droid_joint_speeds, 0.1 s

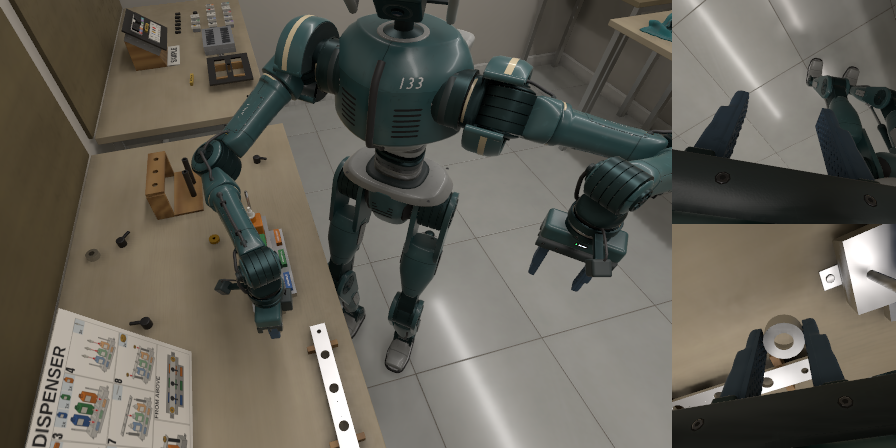R joints 63 14 -76 76 63 -90 112, 497 -42 909, 0 -1 -100, -81 -59 0, 32. L joints 122 105 -104 132 -84 108 -150, 258 410 1109, 0 -1 -100, 0 -100 1, 60. Torso joints 484. Base. Camera 784 287 1687, -57 -34 -74, -50 87 -2

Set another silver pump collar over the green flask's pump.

[0.29, 0.19, -0.02, 0.39, 0.27, -0.23, -1.66, 0.73, 0.00, 0.00, 0.00, 0.00, 0.00, 0.00, 0.00, 0.46, 0.000, 0.000, 0.000, 0.00]
